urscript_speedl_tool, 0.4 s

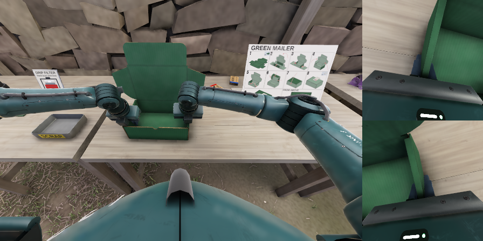R 30 402 391, 3 93 36, 100 -2 -3, 10. L -216 403 378, 2 93 37, 100 0 -3, 9. Base. Head 0 46. Camera 1206, 0 72 70, 100 0 0

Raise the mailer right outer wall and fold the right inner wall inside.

speedl(in_tool([0.006, -0.053, 0.001, 0.01, 0.02, -0.05]), a=5) # right
rq_move(234) # right
speedl(in_tool([-0.005, -0.052, -0.002, 0.02, 0.01, -0.05]), a=5) # left
rq_move(254) # left
set_base([0.000, 0.000, 0.000])
set_head([0.00, 0.00])
